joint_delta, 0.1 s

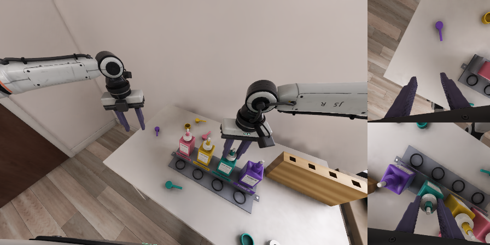R joints 105 38 -110 112 -83 76 -108, 414 -150 168, 0 0 -100, 3 100 0, 37. L joints 102 47 -103 95 98 -85 -120, 491 251 198, 0 0 -100, 23 -97 0, 54. Torso joints 394. Base. Camera 151 8 586, 71 7 -70, 10 -100 0

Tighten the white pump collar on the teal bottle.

R503499495499503496776496 B500500500
